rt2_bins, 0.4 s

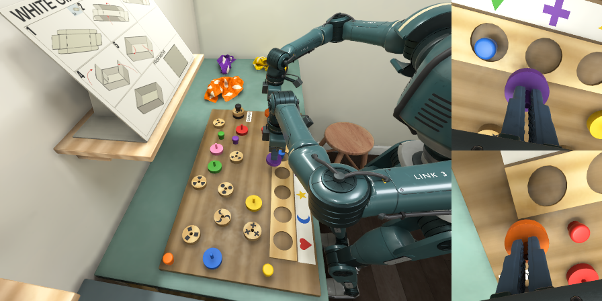R 448 -280 93, 2 1 -100, 0 100 1, 6. L 435 -18 96, 1 -1 -100, -1 100 -1, 6. Base. Camera 482 496 658, 15 -67 -73, -99 -16 -6

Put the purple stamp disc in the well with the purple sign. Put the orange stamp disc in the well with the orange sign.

0 94 154 128 128 128 128 254 106 139 123 128 127 128 255 128 128 128
